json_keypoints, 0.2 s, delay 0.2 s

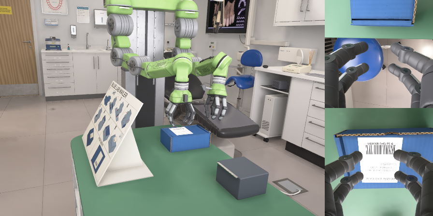R 553 -39 849, 0 0 -100, 0 100 0, 44, tips 18 -31 146, 18 29 146, -18 32 147, -18 -33 147. L 562 129 864, 20 -20 -96, -98 1 -21, 31, tips 18 24 147, 18 -23 147, -18 -23 147, -18 23 146. Base. Camera 1533 -516 1216, -89 36 -27, 36 93 3
{"right": {"points": [552.7, -39.0, 968.5, 553.0, -70.5, 848.5, 553.3, -6.9, 848.6], "thumb": [18.0, -30.6, 146.0], "index": [18.4, 28.9, 146.4], "middle": [-18.4, 32.4, 146.8], "ring": [-18.4, -33.2, 146.7]}, "left": {"points": [536.9, 153.7, 979.0, 536.6, 129.4, 858.8, 586.5, 129.0, 869.6], "thumb": [18.1, 23.8, 146.7], "index": [18.4, -23.3, 146.7], "middle": [-18.4, -23.4, 146.6], "ring": [-18.4, 23.2, 146.4]}, "base": [0.0, 0.0, 0.000]}

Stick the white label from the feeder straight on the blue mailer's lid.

{"right": {"points": [578.7, -39.6, 1043.2, 570.4, -74.8, 923.5, 571.2, -5.0, 923.3], "thumb": [18.2, -33.3, 146.1], "index": [18.4, 32.6, 146.3], "middle": [-18.4, 33.5, 146.7], "ring": [-18.4, -33.6, 146.7]}, "left": {"points": [535.5, 153.8, 979.8, 535.1, 129.5, 859.5, 585.6, 129.1, 870.4]}, "base": [0.0, -0.1, 0.000]}
